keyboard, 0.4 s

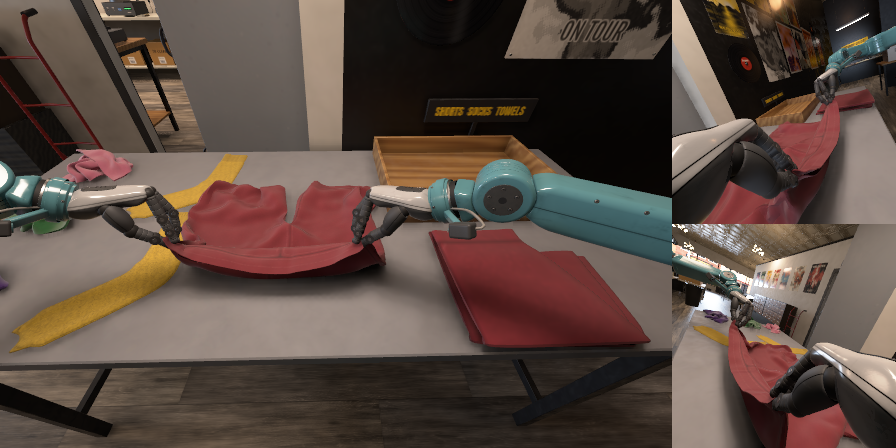R 43 332 322, -49 86 -10, -66 -30 69, 0, tips 11 39 125, 22 48 125, 6 53 127. L -289 330 321, 50 86 -11, -66 29 -69, 0, tips 14 -37 124, 21 -48 125, 4 -48 126. Base. Head 0 43. Camera 1278, 0 68 73, 100 0 0

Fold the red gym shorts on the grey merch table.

R> a4 f51 s57 i4 q9 l9 L> d4 f51 s58 i4 e9 j9
